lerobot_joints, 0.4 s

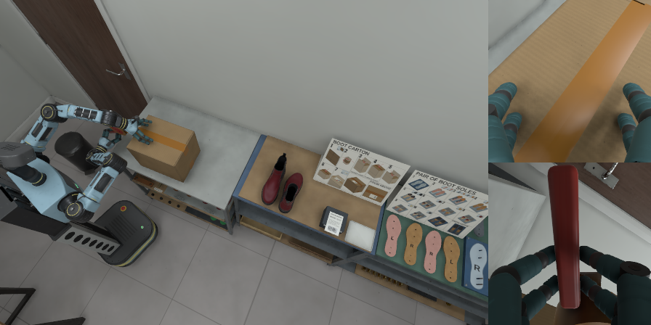R joints 95 -11 -122 100 0 -92 92, 492 153 128, 96 29 1, -16 50 85, 15, tips 19 -16 131, 19 14 130, -19 16 129, -19 -15 130. L joints 118 5 -102 72 99 -55 122, 587 -116 258, 51 -40 -76, -62 -79 0, 110, tips 19 64 131, 19 -63 131, -19 -63 131, -19 64 131. Torso joints 648. Base. Camera 317 -1058 1482, 34 29 -89, 64 -77 0
{"right_j1.pos": 95.1, "right_j2.pos": -10.6, "right_j3.pos": -122.1, "right_j4.pos": 99.8, "right_j5.pos": 0.2, "right_j6.pos": -91.9, "right_j7.pos": 92.1, "right_grip.pos": 13, "right_thumb_x.pos": 18.9, "right_thumb_y.pos": -16.4, "right_thumb_z.pos": 130.8, "right_index_x.pos": 18.6, "right_index_y.pos": 14.5, "right_index_z.pos": 129.6, "right_middle_x.pos": -18.6, "right_middle_y.pos": 15.6, "right_middle_z.pos": 129.4, "right_ring_x.pos": -18.6, "right_ring_y.pos": -15.3, "right_ring_z.pos": 130.1, "left_j1.pos": 118.2, "left_j2.pos": 4.8, "left_j3.pos": -102.4, "left_j4.pos": 71.6, "left_j5.pos": 99.3, "left_j6.pos": -54.6, "left_j7.pos": 122.1, "left_grip.pos": 99, "left_thumb_x.pos": 19.0, "left_thumb_y.pos": 63.5, "left_thumb_z.pos": 131.2, "left_index_x.pos": 18.6, "left_index_y.pos": -63.1, "left_index_z.pos": 131.1, "left_middle_x.pos": -18.6, "left_middle_y.pos": -63.1, "left_middle_z.pos": 130.8, "left_ring_x.pos": -18.6, "left_ring_y.pos": 63.7, "left_ring_z.pos": 130.7, "t1.pos": 647.9, "forward.pos": 0.0, "left.pos": 0.0, "turn_left.pos": 0.0}

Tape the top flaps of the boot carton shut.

{"right_j1.pos": 85.6, "right_j2.pos": -9.9, "right_j3.pos": -121.8, "right_j4.pos": 94.8, "right_j5.pos": -7.6, "right_j6.pos": -91.3, "right_j7.pos": 89.9, "right_grip.pos": 0, "right_thumb_x.pos": 18.8, "right_thumb_y.pos": 14.8, "right_thumb_z.pos": 113.8, "right_index_x.pos": 16.6, "right_index_y.pos": -25.6, "right_index_z.pos": 99.6, "right_middle_x.pos": -19.6, "right_middle_y.pos": -26.1, "right_middle_z.pos": 98.3, "right_ring_x.pos": -19.6, "right_ring_y.pos": 28.0, "right_ring_z.pos": 96.1, "left_j1.pos": 117.9, "left_j2.pos": 4.6, "left_j3.pos": -102.6, "left_j4.pos": 71.4, "left_j5.pos": 99.4, "left_j6.pos": -54.6, "left_j7.pos": 122.1, "left_grip.pos": 99, "left_thumb_x.pos": 19.0, "left_thumb_y.pos": 63.5, "left_thumb_z.pos": 131.2, "left_index_x.pos": 18.6, "left_index_y.pos": -63.5, "left_index_z.pos": 131.1, "left_middle_x.pos": -18.6, "left_middle_y.pos": -62.5, "left_middle_z.pos": 131.5, "left_ring_x.pos": -18.6, "left_ring_y.pos": 63.0, "left_ring_z.pos": 131.0, "t1.pos": 647.9, "forward.pos": -0.1, "left.pos": -0.2, "turn_left.pos": 0.0}
